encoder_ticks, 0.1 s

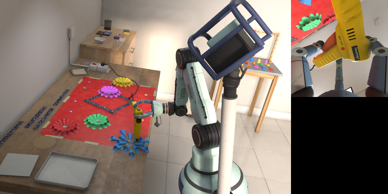R joints 67 30 138 -78 -91 -19, 328 -256 926, 97 20 -12, 0 50 86, 79, tips 0 -52 146, 63 35 146, -16 8 146. Torso joints 158. Base. Camera 218 1137 1722, 4 -89 -45, -99 -11 13
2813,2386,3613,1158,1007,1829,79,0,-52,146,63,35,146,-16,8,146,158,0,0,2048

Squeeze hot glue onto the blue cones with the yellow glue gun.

2816,2388,3606,1155,1008,1835,63,-1,-33,143,43,24,149,-2,-3,137,158,0,0,2048
